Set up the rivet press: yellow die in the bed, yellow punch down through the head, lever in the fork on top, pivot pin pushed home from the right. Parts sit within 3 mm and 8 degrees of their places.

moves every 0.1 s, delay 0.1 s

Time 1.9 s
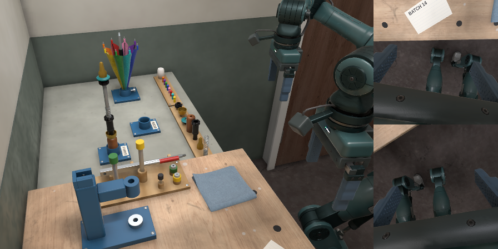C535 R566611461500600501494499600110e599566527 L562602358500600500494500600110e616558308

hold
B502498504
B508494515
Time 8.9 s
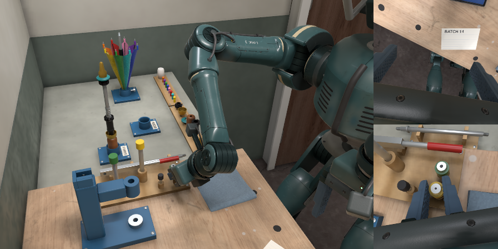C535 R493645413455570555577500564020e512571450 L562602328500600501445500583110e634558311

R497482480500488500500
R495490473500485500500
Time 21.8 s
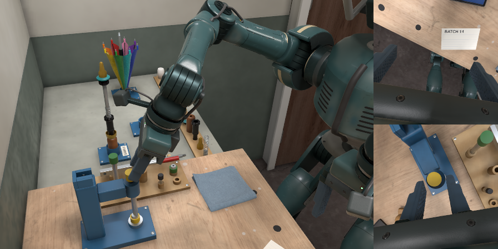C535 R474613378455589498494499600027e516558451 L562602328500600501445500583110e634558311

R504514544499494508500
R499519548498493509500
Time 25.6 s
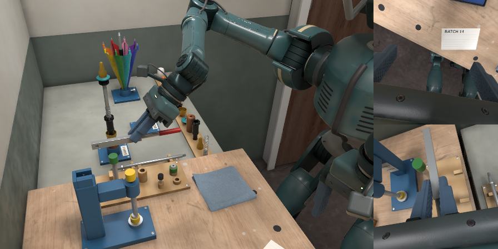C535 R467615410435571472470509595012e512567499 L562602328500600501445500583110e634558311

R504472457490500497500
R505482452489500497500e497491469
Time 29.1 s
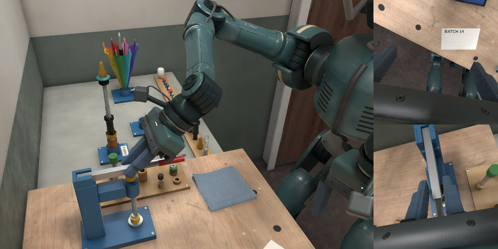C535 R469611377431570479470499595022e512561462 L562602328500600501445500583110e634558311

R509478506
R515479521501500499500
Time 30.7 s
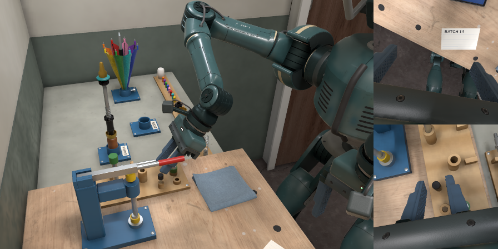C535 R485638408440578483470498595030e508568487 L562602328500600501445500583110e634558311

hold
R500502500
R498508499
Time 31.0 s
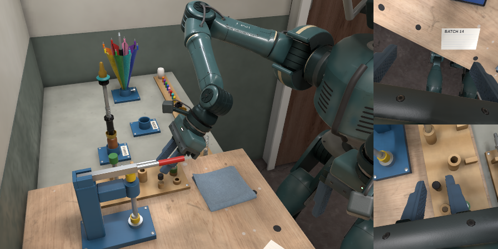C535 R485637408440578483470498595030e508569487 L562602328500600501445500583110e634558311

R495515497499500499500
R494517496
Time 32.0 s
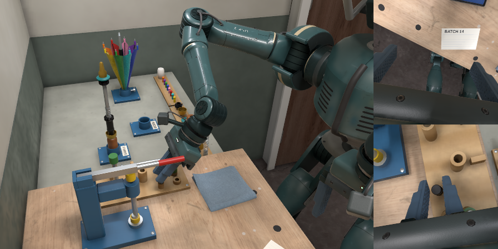C535 R482645407441579482470499596015e507573485 L562602328500600501445500583110e634558311

hold
hold
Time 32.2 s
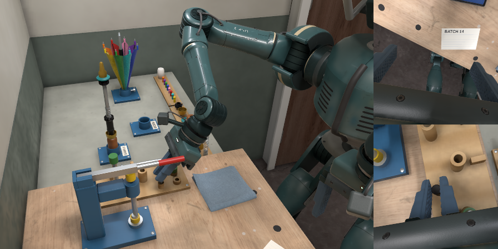C535 R482645407441579482470499595013e507573485 L562602328500600501445500583110e634558311

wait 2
R500487500
R500474500499500499500
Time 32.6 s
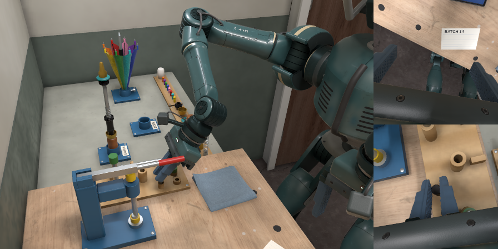C535 R482643407441579482470499596013e507572486 L562602328500600501445500583110e634558311

R499467499495503495500
R497469499491506491500
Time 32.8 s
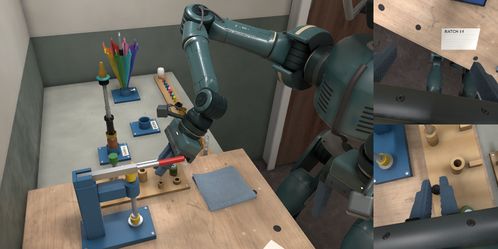C535 R482636407443580481472502596013e508569488 L562602328500600501445500583110e634558311

R496472499488507488500
R496475499487507488500
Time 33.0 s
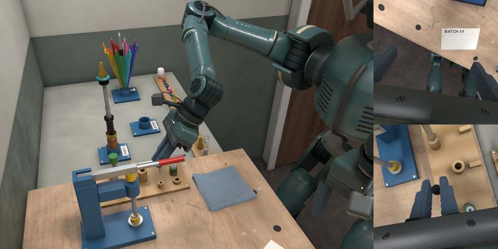C535 R481631406449583477478513597013e509569492 L562602328500600501445500583110e634558311

R496475499486508488500e505497517
R496475498486508488500
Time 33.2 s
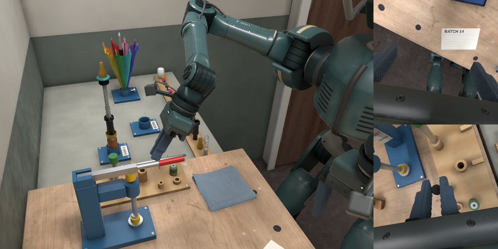C535 R480625406454584472485524596013e510568496 L562602328500600501445500583110e634558311

R496474498487508487500
R496475499487508487500
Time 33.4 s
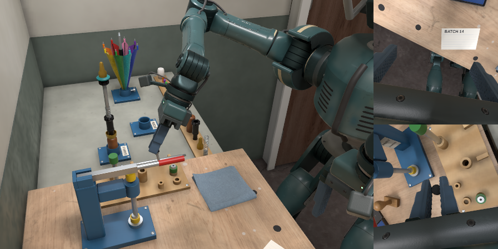C535 R479620406461585466493534594013e511568499 L562602328500600501445500583110e634558311

R495476498487508488500
R493478497487508488500
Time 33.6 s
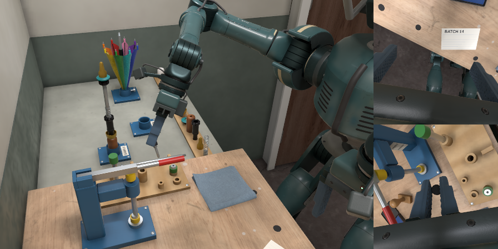C535 R478615405466585460502543590013e512569501 L562602328500600501445500583110e634558311

R490483495487508488500
R487488494487508488500
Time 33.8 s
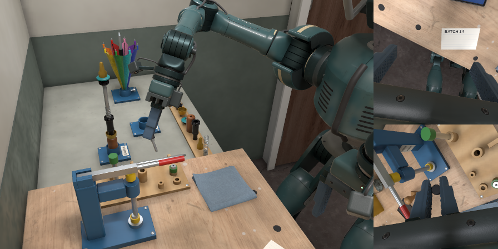C535 R477612405470584456509549587013e512569501 L562602328500600501445500583110e634558311

R484492492486508488500
R481496490486508488500
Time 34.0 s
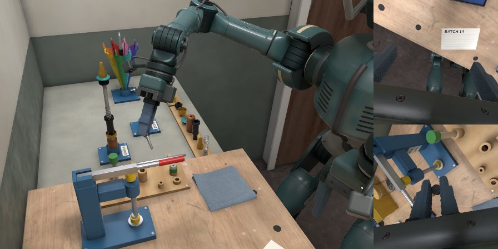C535 R473609403476582448522557579013e511571502 L562602328500600501445500583110e634558311

R478500489487507488500
R478502488487507488500
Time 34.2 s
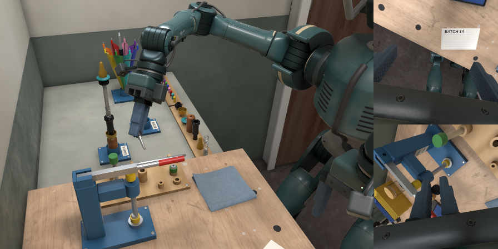C535 R470609401479579443529561574013e511572502 L562602328500600501445500583110e634558311

R477504488487508488500e495509491
R476503488486508488500
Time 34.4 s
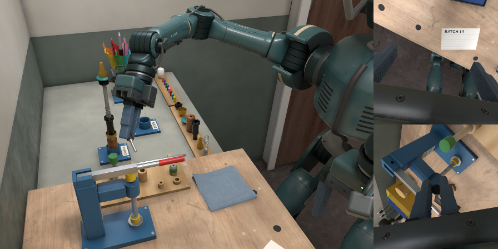C535 R465610398482575437538565566013e510575500 L562602328500600501445500583110e634558311

R476503488486508488500
R476503488486508487500
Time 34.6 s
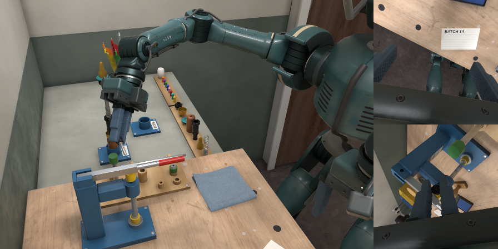C535 R459610395486569429550567555013e508578497 L562602328500600500445500583110e634558311

R476502488487508487500
R476502488487508488500
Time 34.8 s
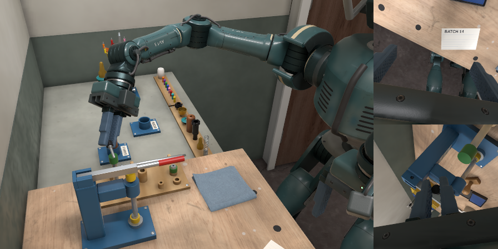C535 R454611393488563423560566545013e507582494 L562602328500600500445500583110e634558311

R476502489487508489500
R478503489488508489500
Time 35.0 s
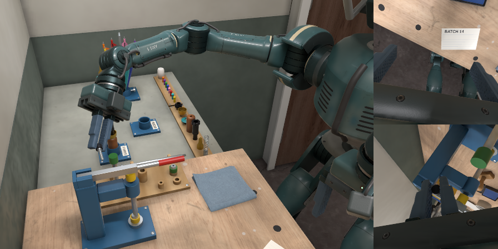C535 R449612390488557418567565535013e506585490 L562602328500600500445500583110e634558311

R484503487491506492500
R491504485495503496500
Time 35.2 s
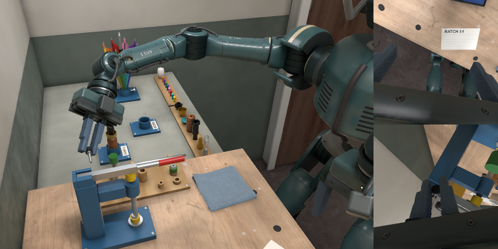C535 R445612387488552415573562527013e505588487 L562602328500600500445500583110e634558311

R496503488498501498500
R498502494499501499500
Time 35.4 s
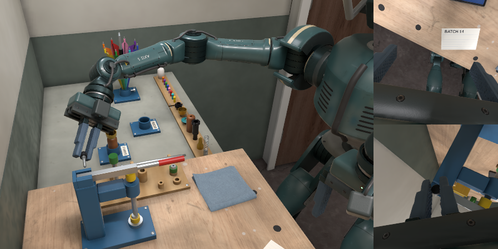C535 R444613384488550414575562526013e505589484 L562602328500600501445500583110e634558311

R499500498
hold
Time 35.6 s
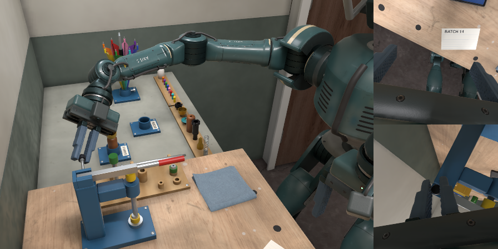C535 R444613384488550414575561525013e505589484 L562602328500600501445500583110e634558311

hold
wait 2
R501501496
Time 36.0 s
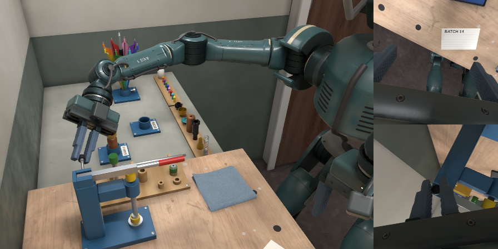C535 R444613384487550414575562525013e505589483 L562602328500600501445500583110e634558311

R503503491
R504503489
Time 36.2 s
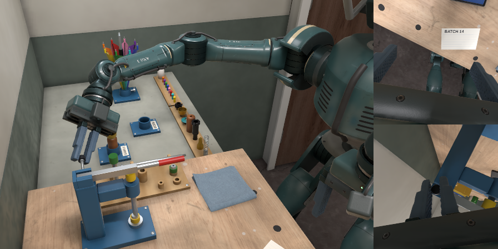C535 R444613383487550414575562525013e505589483 L562602328500600501445500583110e634558311

R504502489
R504501488
